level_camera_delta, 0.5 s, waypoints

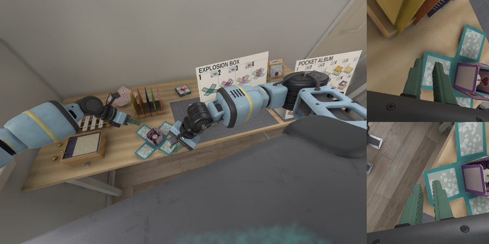R -38 487 232, -43 90 -9, -79 -33 52, 16. L -237 489 369, 51 82 27, 79 -32 -53, 16. Base. Head -22 53. Camera 1365, 0 80 61, 100 0 0

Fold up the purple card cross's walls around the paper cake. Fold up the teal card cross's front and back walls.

R494532503 L505532496 B500500500 E500499
